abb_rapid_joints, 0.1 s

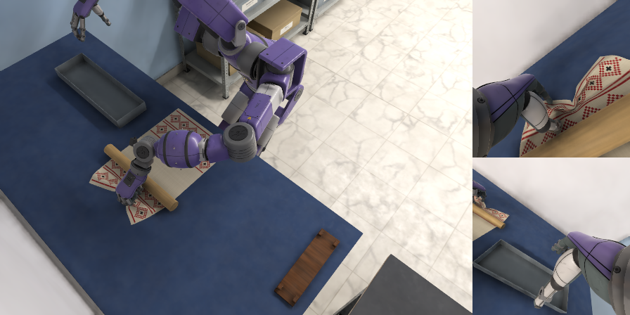R joints 75 122 -18 110 117 -67 9, 392 -430 282, 0 0 -100, 100 0 0, 96, tips 15 -12 123, 21 106 124, 4 106 125, -13 107 122. L joints 126 23 -99 78 58 -63 66, 683 59 15, 1 0 -100, -100 -1 -1, 24, tips 15 -20 124, 15 -75 126, 6 -44 74, -10 -40 66. Torso joints 286. Base. Camera 852 701 1107, -41 -38 -83, -68 73 0
T_ROB_R: MoveAbsJ [74.9,121.8,-17.6,110.4,117.0,-67.4,9.3], vmax, fine, tool0;
T_ROB_R: g_MoveTo 96.0;
T_ROB_R: Set_thumb [14.9,-12.0,123.1];
T_ROB_R: Set_index [21.1,105.6,124.2];
T_ROB_R: Set_middle [3.9,106.3,125.3];
T_ROB_R: Set_ring [-12.6,106.7,121.6];
T_ROB_L: MoveAbsJ [125.6,23.0,-98.7,77.8,58.0,-62.9,66.1], vmax, fine, tool0;
T_ROB_L: g_MoveTo 23.9;
T_ROB_L: Set_thumb [15.2,-20.3,124.1];
T_ROB_L: Set_index [14.6,-74.6,125.8];
T_ROB_L: Set_middle [6.1,-43.8,74.5];
T_ROB_L: Set_ring [-10.0,-40.5,66.3];
Set_torso [285.6];
Set_base [0.0,0.0,0.0];

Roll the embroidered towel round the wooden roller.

T_ROB_R: MoveAbsJ [74.8,121.8,-17.5,110.4,117.0,-67.4,9.3], vmax, fine, tool0;
T_ROB_L: MoveAbsJ [125.5,23.2,-98.8,78.4,58.1,-63.3,66.4], vmax, fine, tool0;
T_ROB_L: g_MoveTo 17.1;
T_ROB_L: Set_thumb [15.2,-23.4,124.2];
T_ROB_L: Set_index [15.6,-67.7,124.8];
T_ROB_L: Set_middle [6.1,-43.9,73.8];
T_ROB_L: Set_ring [-10.0,-40.5,66.4];
